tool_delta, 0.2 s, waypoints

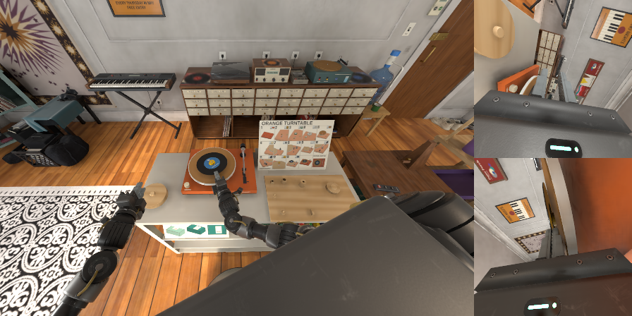R -109 688 487, -36 10 93, 4 100 -9, 1. L -405 584 343, -13 25 96, -4 -97 25, 22. Base. Head -24 49. Camera 790, 0 75 66, 100 0 0

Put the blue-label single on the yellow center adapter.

R500500498499500500499 L500500500 B500500500
